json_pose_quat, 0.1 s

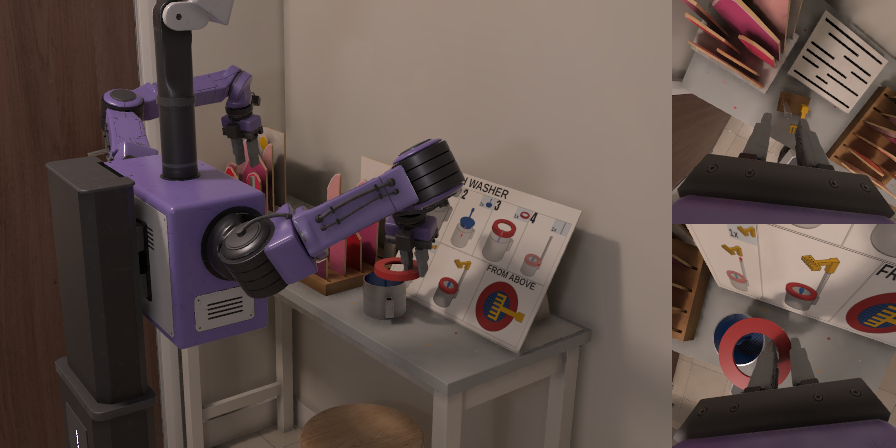R 530 -55 923, 28 17 -94, 52 -85 0, 21. L 497 616 1006, 17 8 -98, 41 -91 0, 35. Base. Camera -538 -1400 1595, 52 79 -32, 84 -54 0
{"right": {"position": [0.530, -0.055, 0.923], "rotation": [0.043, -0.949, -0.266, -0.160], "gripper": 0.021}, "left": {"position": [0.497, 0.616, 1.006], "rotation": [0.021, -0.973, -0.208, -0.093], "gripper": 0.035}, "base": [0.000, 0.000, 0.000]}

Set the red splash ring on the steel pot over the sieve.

{"right": {"position": [0.530, -0.054, 0.921], "rotation": [0.044, -0.949, -0.267, -0.161], "gripper": 0.001}}
